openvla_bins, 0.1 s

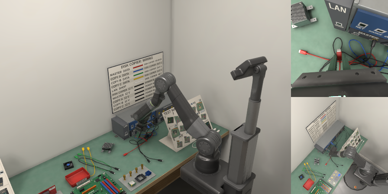R -54 292 1943, -23 81 54, 43 -41 80, 15. Base. Camera 1189, -4 -90 -44

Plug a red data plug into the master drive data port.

129 126 136 130 145 137 0 128 128 128
